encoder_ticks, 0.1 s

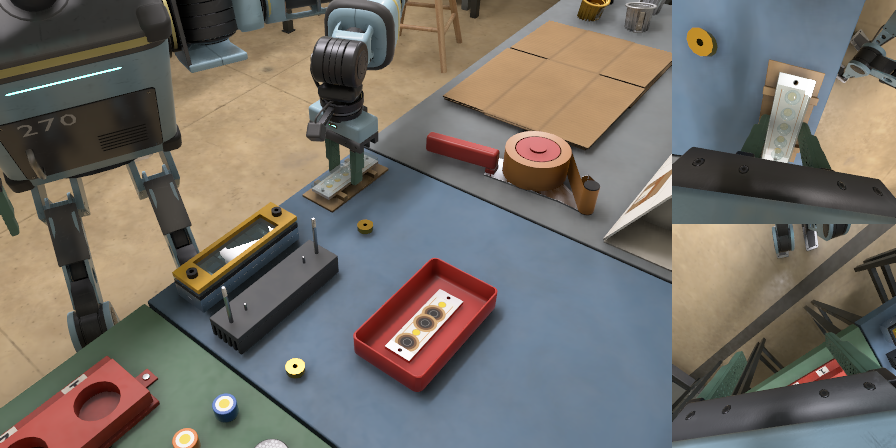R joints 140 47 -85 127 -72 96 -98, 394 -177 157, 0 0 -100, 0 100 0, 110. L joints 138 92 -108 137 -92 89 -21, 334 390 27, -1 0 -100, -91 -41 1, 39. Torso joints 298. Base. Camera 1181 37 715, -70 27 -66, 40 91 -5
3638,2581,1078,3492,1234,3143,928,110,3620,3099,825,3610,997,3057,1811,39,298,0,0,2048

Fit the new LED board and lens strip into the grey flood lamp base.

3638,2581,1078,3493,1234,3143,928,110,3625,3100,834,3611,1007,3068,1811,35,298,0,0,2048
